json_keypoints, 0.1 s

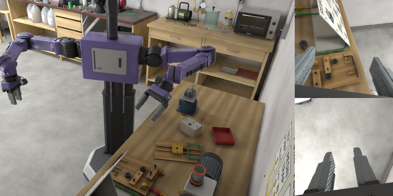R 367 -450 197, 0 0 -100, 100 -5 0, 34. L 525 260 332, 57 -50 -64, -66 -75 0, 94. Base. Camera 1368 336 934, -84 -7 -53, -12 99 6
{"right": {"points": [366.1, -449.8, 316.9, 339.6, -448.5, 196.8, 393.4, -451.1, 197.0]}, "left": {"points": [456.0, 320.4, 409.1, 487.4, 216.9, 332.0, 562.5, 302.7, 331.7]}, "base": [0.0, 0.0, 0.000]}

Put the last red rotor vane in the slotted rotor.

{"right": {"points": [366.9, -449.3, 317.9, 340.5, -448.2, 197.8, 394.2, -450.7, 198.0]}, "left": {"points": [455.2, 322.0, 408.9, 486.7, 218.4, 331.9, 561.7, 304.2, 331.5]}, "base": [2.7, 0.0, -0.004]}
